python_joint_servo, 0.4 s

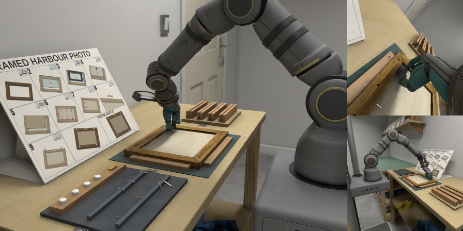R joints 3 37 -11 95 -41 50 106, 498 -191 19, -2 0 -100, -1 -100 0, 0, tips 15 34 91, 17 44 92, 5 38 54. Torso joints 539. Base. Camera 88 725 352, 39 -88 -27, -91 -40 0
arm.servo_j([0.048, 0.654, -0.190, 1.652, -0.707, 0.867, 1.854])
arm.gripper.move(0.000)
arm.move_thumb(0.015, 0.034, 0.091)
arm.move_index(0.017, 0.044, 0.092)
arm.move_middle(0.005, 0.038, 0.054)
torso.move(0.539)
base.move(0.000, 0.000, 0.000)

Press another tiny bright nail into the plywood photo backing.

arm.servo_j([0.046, 0.665, -0.192, 1.656, -0.714, 0.851, 1.861])
arm.move_thumb(0.016, 0.038, 0.088)
arm.move_index(0.017, 0.040, 0.089)
